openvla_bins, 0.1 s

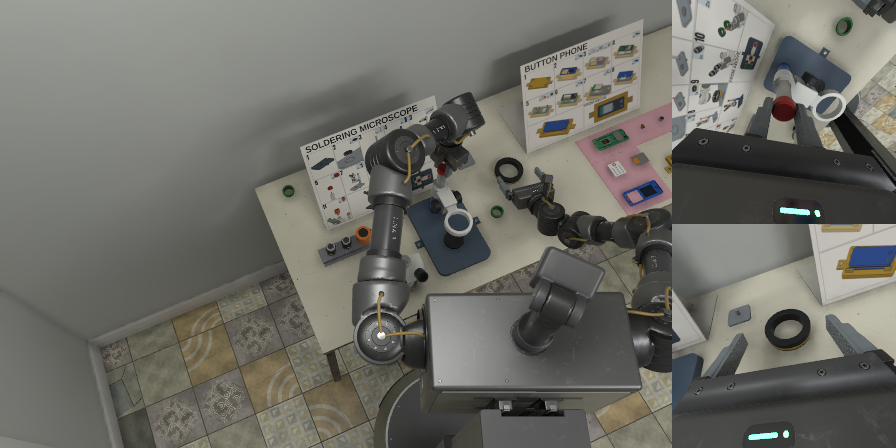R 557 -144 1853, -21 -63 75, 97 -24 6, 110. L 293 -153 1663, 5 44 90, 62 69 -38, 31. Base. Camera 1704, -6 -43 -90

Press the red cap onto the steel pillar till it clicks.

128 128 128 128 128 128 255 128 129 130 128 128 128 41 128 128 128
